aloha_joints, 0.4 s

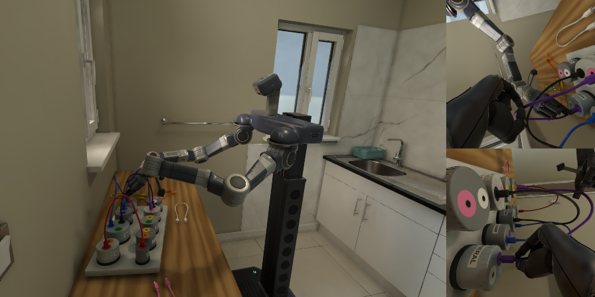R joints 26 60 -61 49 109 -48 -121, 711 -84 952, 71 27 -65, -15 96 23, 0, tips 8 40 124, 16 55 126, 7 44 69, -10 41 62, -22 40 56. L joints 26 77 -64 50 128 -79 -146, 628 32 1093, 54 -70 -47, 79 62 0, 0, tips 18 -39 107, 19 -53 109, 6 -45 62, -10 -43 56, -22 -42 51. Torso joints 597. Base. Camera 641 1100 1504, -31 -92 -26, -95 30 6
[0.445, 1.344, -1.121, 0.869, 2.234, -1.378, -2.555, 0.00, 0.018, -0.039, 0.107, 0.019, -0.053, 0.109, 0.006, -0.045, 0.062, -0.010, -0.043, 0.056, -0.022, -0.042, 0.051, 0.460, 1.055, -1.058, 0.849, 1.905, -0.843, -2.111, 0.00, 0.008, 0.040, 0.124, 0.016, 0.055, 0.126, 0.007, 0.044, 0.069, -0.010, 0.041, 0.062, -0.022, 0.040, 0.056, 0.597, 0.000, 0.000, 0.000]

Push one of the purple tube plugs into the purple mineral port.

[0.446, 1.348, -1.120, 0.871, 2.235, -1.379, -2.551, 0.00, 0.022, -0.066, 0.086, 0.025, -0.028, 0.087, 0.007, -0.044, 0.063, -0.011, -0.043, 0.056, -0.022, -0.042, 0.051, 0.464, 1.075, -1.090, 0.849, 1.924, -0.837, -2.094, 0.00, 0.015, 0.031, 0.124, 0.015, 0.063, 0.126, 0.006, 0.043, 0.074, -0.010, 0.039, 0.064, -0.022, 0.040, 0.057, 0.596, 0.000, 0.000, 0.000]
